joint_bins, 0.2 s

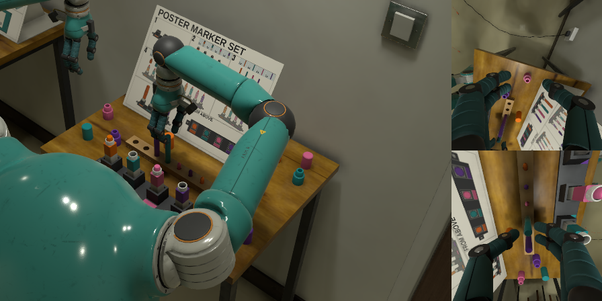R joints 121 28 -73 82 93 -93 -90, 497 74 118, 1 0 -100, -99 17 -1, 24, tips 0 -21 145, 12 20 147, -12 21 146. L joints 133 84 -102 83 -71 87 28, 566 384 172, 0 0 -100, 100 8 0, 51, tips 0 35 145, 12 -33 147, -12 -34 147. Torso joints 356. Base. Camera -436 -502 1069, 67 30 -67, 47 -88 7

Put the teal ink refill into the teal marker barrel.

127 127 126 128 127 130 128 32 128 129 128 128 126 128 128 126 128 128 128 128 128 128 128 128 104 128 128 128 128 128 128 128 128 128 129 128 128 128
